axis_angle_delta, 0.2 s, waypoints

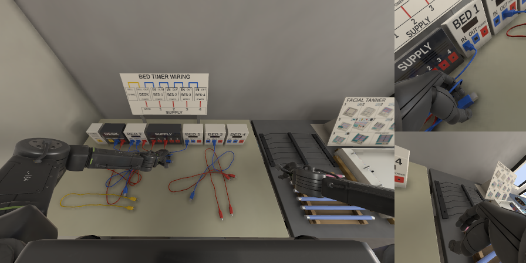R 359 -380 133, 10 10 -99, 71 -71 0, 27, tips 13 19 104, 17 59 105, 3 59 105, -11 59 102, -23 62 91. L 480 169 18, -2 -14 -99, -99 13 0, 28, tips 13 -19 105, 18 -59 105, 3 -59 105, -11 -59 102, -23 -61 92. Base. Head 0 50. Camera 130 -1 704, 64 0 -77, 0 -100 0

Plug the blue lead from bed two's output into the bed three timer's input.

right position: 0.0 0.0 0.0; gripper: 2.8; thumb: 0.0 0.0 0.0; index: 0.0 0.1 0.0; middle: 0.0 0.0 0.0; ring: 0.0 0.0 0.0; little: 0.0 -0.1 0.0
left position: 0.3 0.1 2.6; gripper: 2.7; thumb: 0.0 0.0 0.0; index: 0.0 0.0 0.0; middle: 0.0 0.1 0.0; ring: 0.0 0.0 0.0; little: 0.0 0.0 0.0
base: 0.0 0.0 0.0
head: -0.1 0.0
